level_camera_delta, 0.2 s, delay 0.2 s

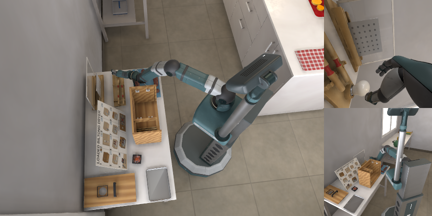R -318 1540 959, -43 68 60, -88 -47 -10, 62, tips 15 9 124, 21 85 126, 4 85 125. Base. Camera 2426, 1 92 40, 100 -1 0

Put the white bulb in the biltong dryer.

R487531519500502500499t500500500i500500500m500500500 B500500500
